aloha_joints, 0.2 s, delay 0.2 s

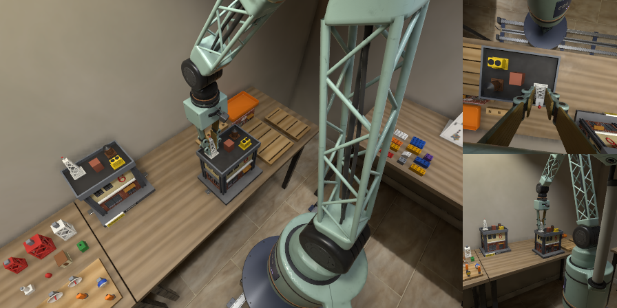R joints 43 14 129 -1 37 1, 407 -351 229, -1 -1 -100, 68 73 -1, 28. Torso joints 30. Base. Camera 308 202 930, 2 -60 -80, -100 -4 1
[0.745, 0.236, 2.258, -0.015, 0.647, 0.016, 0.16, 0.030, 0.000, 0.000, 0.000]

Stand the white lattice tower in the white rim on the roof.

[0.745, 0.236, 2.258, -0.015, 0.647, 0.016, 0.25, 0.030, 0.000, 0.000, 0.000]
